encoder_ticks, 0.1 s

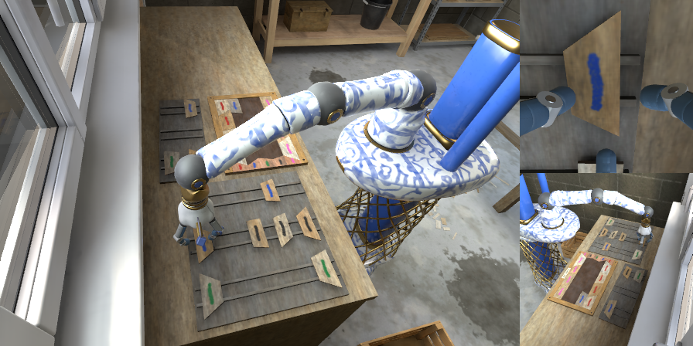R joints -15 75 -3 38 3 67 43, 690 158 34, 1 0 -100, 87 -50 1, 62, tips 0 -36 147, 33 19 146, -37 21 146. Torso joints 577. Base. Camera 702 587 781, -23 -61 -76, -96 25 10
1874,2906,2009,2475,2085,2807,2537,62,0,-36,147,33,19,146,-37,21,146,577,0,0,2048

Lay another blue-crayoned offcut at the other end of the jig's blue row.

1871,2888,2014,2523,2088,2779,2531,62,0,-36,147,33,20,146,-37,21,146,577,0,0,2048
